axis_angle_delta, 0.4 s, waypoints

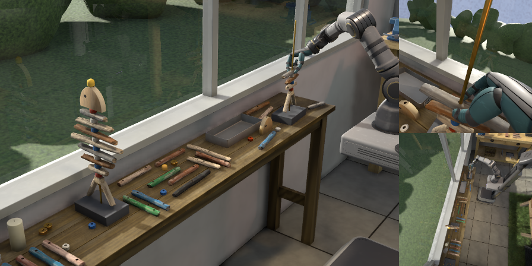R 538 -69 218, -5 53 -85, 100 9 0, 10, tips 13 24 104, 13 55 106, 5 38 52. Base. Camera -577 1888 957, 58 -70 -42, -77 -64 0

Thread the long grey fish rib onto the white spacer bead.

position: 0.0 -0.1 0.0; rotation: 0.23 0.86 -0.45 0.2; gripper: 1.5; thumb: 0.0 -0.4 0.0; index: 0.0 0.4 0.0; middle: 0.0 0.0 0.0
base: 0.0 0.0 0.0
